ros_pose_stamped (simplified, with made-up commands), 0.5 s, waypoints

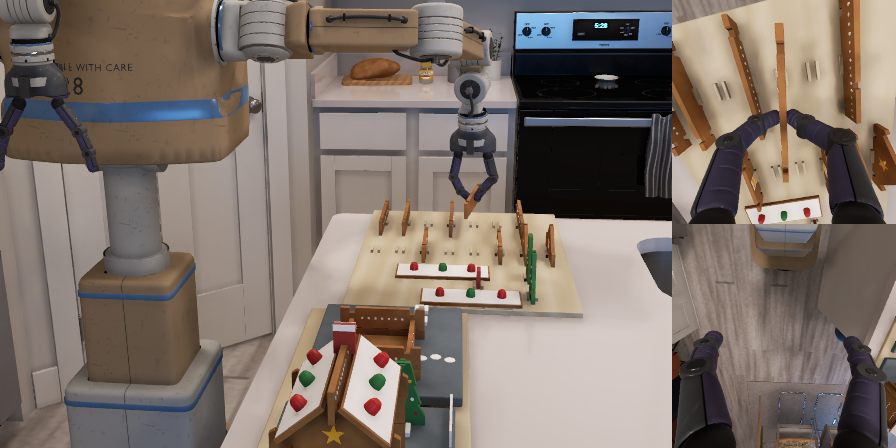R 347 7 291, 0 0 -100, 0 100 0, 126, tips 0 -74 146, 0 74 147. L -224 651 90, -14 3 -99, 18 98 1, 2, tips 0 9 146, 0 -10 146. Base. Camera 1588 616 604, -94 -13 -30, -13 99 -2
right_pose: {position: {x: 0.3466, y: 0.0072, z: 0.2905}, orientation: {x: 0.000, y: -1.000, z: 0.002, w: 0.001}}
right_gripper: {position: 0.1261}
right_thumb: {thumb_x: 0.0000, thumb_y: -0.0744, thumb_z: 0.1461}
right_index: {index_x: 0.0000, index_y: 0.0736, index_z: 0.1467}
left_pose: {position: {x: -0.2240, y: 0.6511, z: 0.0898}, orientation: {x: -0.088, y: -0.994, z: -0.009, w: 0.071}}
left_gripper: {position: 0.0021}
left_thumb: {thumb_x: 0.0000, thumb_y: 0.0091, thumb_z: 0.1455}
left_index: {index_x: 0.0000, index_y: -0.0097, index_z: 0.1462}
base: {forward: 0.0000, left: 0.0000, turn_left: 0.000}

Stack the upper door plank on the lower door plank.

right_pose: {position: {x: 0.3475, y: 0.0072, z: 0.2902}, orientation: {x: 0.000, y: -1.000, z: 0.001, w: 0.000}}
left_pose: {position: {x: -0.0814, y: 0.6287, z: 0.1085}, orientation: {x: -0.403, y: -0.913, z: -0.026, w: 0.065}}
left_gripper: {position: 0.0000}
left_thumb: {thumb_x: 0.0000, thumb_y: 0.0016, thumb_z: 0.1422}
left_index: {index_x: 0.0000, index_y: 0.0028, index_z: 0.1410}
base: {forward: 0.0000, left: 0.0000, turn_left: 0.001}
